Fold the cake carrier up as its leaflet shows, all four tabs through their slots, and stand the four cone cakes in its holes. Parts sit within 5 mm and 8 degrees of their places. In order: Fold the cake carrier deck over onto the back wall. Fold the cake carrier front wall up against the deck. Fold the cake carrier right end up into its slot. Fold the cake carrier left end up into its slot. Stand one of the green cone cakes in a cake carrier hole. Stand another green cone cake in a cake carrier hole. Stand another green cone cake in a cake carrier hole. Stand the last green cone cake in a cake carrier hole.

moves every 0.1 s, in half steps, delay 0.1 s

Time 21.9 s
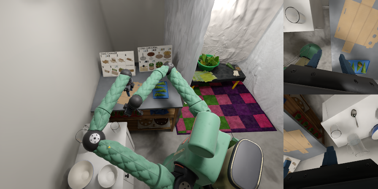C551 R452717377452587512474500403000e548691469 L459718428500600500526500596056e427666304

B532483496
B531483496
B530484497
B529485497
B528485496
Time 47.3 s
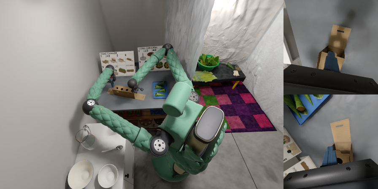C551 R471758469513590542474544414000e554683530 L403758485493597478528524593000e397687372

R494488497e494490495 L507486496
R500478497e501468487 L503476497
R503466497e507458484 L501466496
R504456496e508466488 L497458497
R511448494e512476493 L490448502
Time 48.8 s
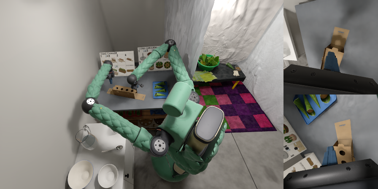C551 R472744468512590542474544414000e559670526 L401745485493597478528524593000e398681371

hold
hold
R528524491501500499500 L469522507503500503500e501524517
R555550483503500497500 L437548515507500504500e495540520
R563560480 L423560518507500504500e492552520
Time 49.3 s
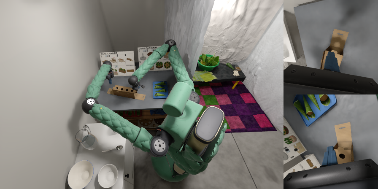C551 R477748467513590543474545414000e559671526 L397748487492597479528522593000e398682371

R562560478500500497500 L424558517509500505500e492552523
R560566480501500496500 L427564516509500505500e494556521
R553568481 L437568515509500505500e495558523
R535574486501500496500 L458578510510500507500e492558517
R518580492 L476586505510502507500e490558510
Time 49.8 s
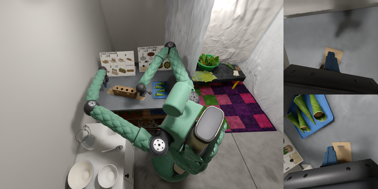C551 R492767462515589544476546415000e560678530 L378767492488598486527517595000e396693374

R503564497 L492568500e495548511
R500548497 L501550496e499538516
R498526496 L506526497
R498512496 L506512497
hold
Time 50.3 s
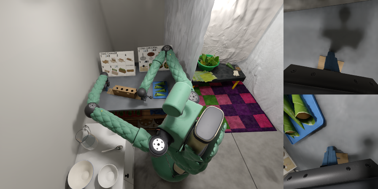C551 R493781462516588544476547415000e554687532 L376782493486598489527514595000e394701374

hold
R496498499 L505500494
R494498500 L510498493
R493498499 L510498493
R492498500 L508498494
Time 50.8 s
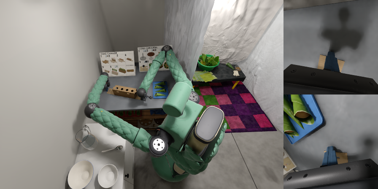C551 R492781462517588544476547415000e553688532 L377782492486598490527514595000e394701373

R494496500 L506496497
R494494500 L506494497
R496488499 L506490497
R497484497 L506484497
R500486497 L501486499
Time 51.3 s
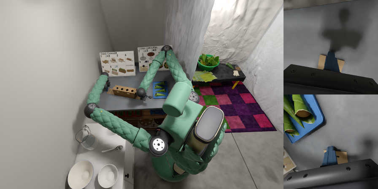C551 R492780462517588544477547415000e553688531 L377781492485598490527514595000e393701373

R503494497 L497492497
R504502496 L496502499
R503508497 L497508497
L500506497
R500500497 L500500497
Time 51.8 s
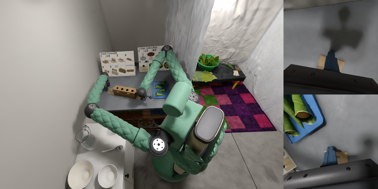C551 R492781462516588544476547415000e554688532 L377782492486598489527514595000e393702373

hold
hold
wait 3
R500498500
hold
R500498497
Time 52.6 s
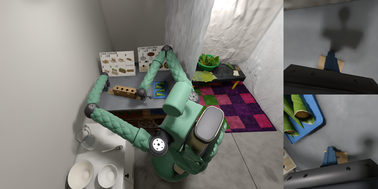C551 R492781462516588544476547415000e554688532 L377782492486598489527514595000e393702373

L499496499
hold
L503498497
R501498499 L507500496
R499500499 L507498496
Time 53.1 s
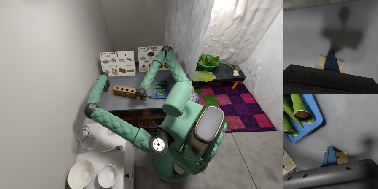C551 R492781462516588544476547415000e554688532 L377782492486598489527514595000e393702374

R496498499 L507498496500498500500
R494498500 L504498496
R494496500501498501500 L504496496
R496492499 L506492497
R497488497 L506488497e506504514
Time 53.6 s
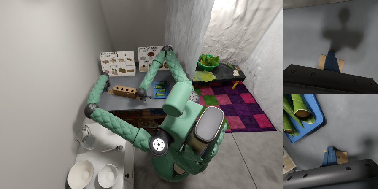C551 R492781463516588544477547415000e553688532 L378781492486598489526514595000e393702373

R497488497 L503488497
R500492497
hold
hold
R483480486500502503540e486490492 L517460494503500494540
R465464476502506510540e474480487 L532420492502500489540
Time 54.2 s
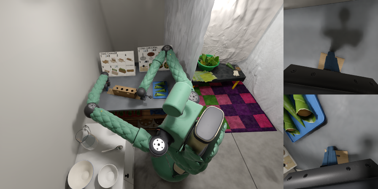C551 R492780463516588544477547415000e554687532 L378780492486598489526514595000e394700373

R458466469502510521540e476486488 L539402490502500486540
R457482470501512528519 L542410490501500484540
R454492473500514533500 L546418491501500484540e506482500
R452496472500514535500 L556424490501500484540
R452498469500514535500 L573454481501498484523
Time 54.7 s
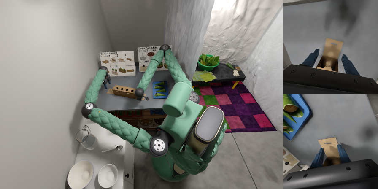C551 R480774456502590544460541418042e547683528 L389758490499600491528509596081e394692368

R452500469498514534500 L587480475502498483500e491510486
R452500469497514533500 L592494472502500483500e491512486
R452502469495514534500 L597496473502500483500e491516489
R454502470494514536500 L599498470502500483500e490520490
R455502472495512534500 L594500473501500484500e491522495
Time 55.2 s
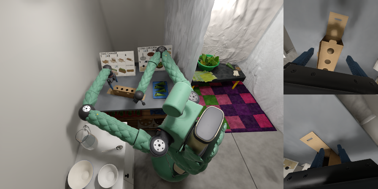C551 R466775449479587544438523425042e538686526 L412752484513599493528503596104e391690362

R454502470494512533500 L584516477501500487500e492526500
R455502472493512531500 L569536479501500490500e492532503
R473500482495508520500 L538562489e492544509
R493498493 L514578494e492552514
L503554497e495538511
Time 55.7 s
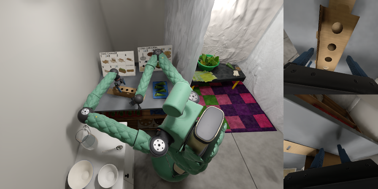C551 R455776442461581543426501432042e530692524 L431760478523597494528500596104e389695360

L501526499
L501504499
hold
L500496497500500500475
hold
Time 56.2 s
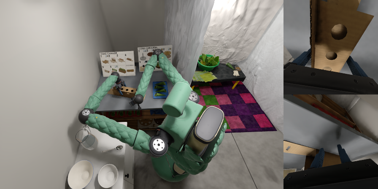C551 R455775442460581543426500432042e531692524 L432768478523597493528500596104e388699360

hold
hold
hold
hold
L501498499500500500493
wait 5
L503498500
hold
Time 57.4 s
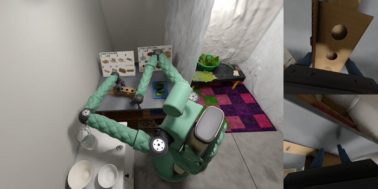C551 R455775442461581543426500432042e531692524 L431768478523597493528500596085e388699360

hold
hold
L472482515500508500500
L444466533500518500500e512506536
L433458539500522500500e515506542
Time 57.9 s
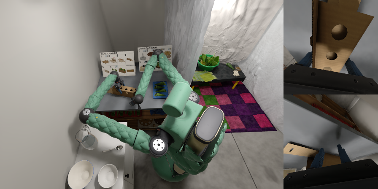C551 R455775442461581543426500432042e531692524 L427766481523597492533500595085e388699361

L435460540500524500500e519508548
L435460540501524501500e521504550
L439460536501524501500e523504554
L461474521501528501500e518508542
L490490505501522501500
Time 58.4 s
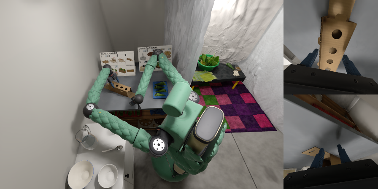C551 R455775442461581543426500432042e531692524 L410756492521597487553500585078e393698371

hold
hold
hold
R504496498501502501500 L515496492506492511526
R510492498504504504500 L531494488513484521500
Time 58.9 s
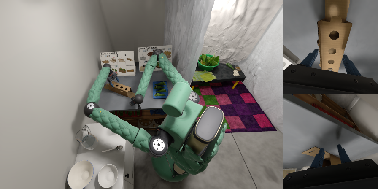C551 R455775442461581543426500432042e531692524 L410756492519597487559500581078e394698373

R513490495504504504500 L535490483516482526500
R510492495504504504500 L533492485516482526500e499470480
R506494497503504503500 L520504491510488515500e501486493
L506522497
L500552500
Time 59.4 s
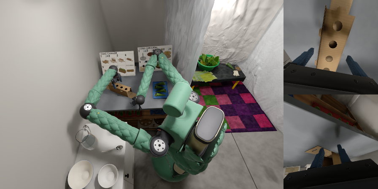C551 R458774442460578547424500435042e529690523 L417756489501600500547499588104e393689365

L500572500e495544517
L501552496500500500500e496536516
L503520497e499520510
L503500497e502512513
L503498497e500514508
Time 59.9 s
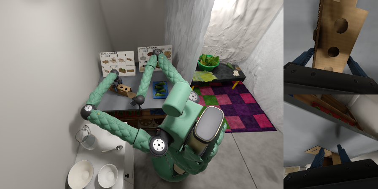C551 R457774442460578547424500435042e529690523 L417769489501600500547500588104e392695366

L501498499500500500474
hold
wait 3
L500496497500500500491
hold
hold
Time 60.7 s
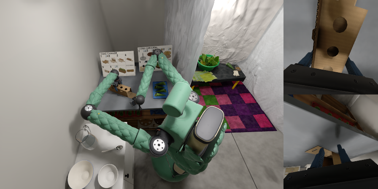C551 R457774442460578547424500435042e529690523 L417769489501600499547500588085e392695367

hold
hold
hold
L503496497
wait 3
L496470502500506500500
L495444506500514500500
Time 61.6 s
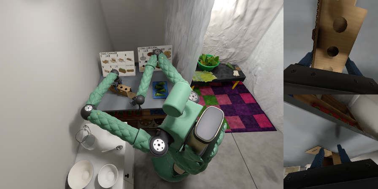C551 R457774442460578547424500435042e529690523 L417768489501600499548500588085e392695367

L493434507500516500500e510484512
L493438507501518501500
L496460504500522500500
L496486504500528500500
L494498503500532500500
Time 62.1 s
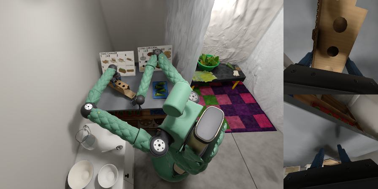C551 R458774442460578547424500435042e529690523 L415755492501600499563500577085e393691367

R496498502 L497500500500530500500
R479498522 L499498499500518500500e502510510
R467494541
R474478533
R486460515
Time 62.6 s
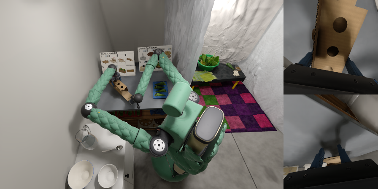C551 R453774448460578547424500435042e532691525 L414755492501600499576500565085e393692368

R489446509 L503496497
R485438513
R481438520
R477444525e527480503 L500498497500500500500
R473452529e524484503 L500498497
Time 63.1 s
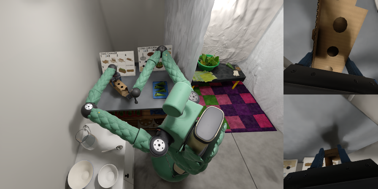C551 R448759453460578547424500435042e540684526 L415755492501600499576500565085e393692368

R470458532
R469468534
R469476534
R474484528
R481490520
